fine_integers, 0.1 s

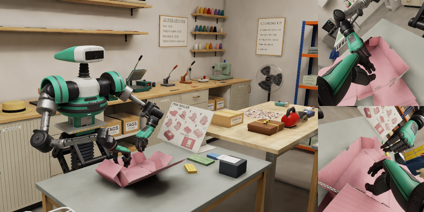R 452 -59 72, 11 5 -99, 1 100 5, 28, tips 15 25 124, 24 69 125, 6 68 125, -10 40 66, -21 39 60. L 443 87 126, 0 1 -100, 2 100 1, 5, tips 15 -37 124, 23 -57 125, 6 -57 125, -10 -40 66, -21 -39 60. Base. Camera 1655 -1031 726, -68 70 -21, 72 70 1
45235,-5906,7186,229,30304,788,2830,1460,2540,12399,2378,6912,12536,628,6827,12541,-983,4004,6610,-2126,3915,5976,44312,8746,12613,-247,-31370,-156,513,1515,-3669,12433,2349,-5697,12502,608,-5666,12497,-987,-4042,6631,-2125,-3931,5988,0,0,0

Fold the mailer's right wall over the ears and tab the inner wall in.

45797,-7321,8659,209,29937,705,2883,1416,2537,12421,2378,6812,12536,626,6840,12539,-1063,4012,6617,-2061,3916,5979,44259,6754,9579,-227,-31401,-90,502,1530,-3667,12437,2350,-5714,12508,664,-5656,12488,-991,-4056,6634,-2086,-3925,6041,-14,4,0
